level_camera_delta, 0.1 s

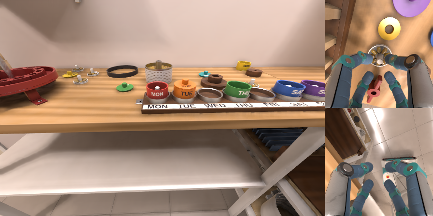R 640 70 -121, 0 100 1, -92 0 -39, 30, tips 0 -22 123, 22 0 123, 0 21 123, -22 0 123. L -714 121 330, 0 100 0, 93 0 -36, 30, tips 0 22 123, 22 0 123, 0 -22 123, -22 0 123. Base. Head 18 34. Camera 173, 0 56 83, 100 0 0

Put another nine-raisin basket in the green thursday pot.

R500500500500500500501t500499500i501500500m500500500r500500500 L500510498500500500490t500495500i495500500m500506500r506500500 E499500
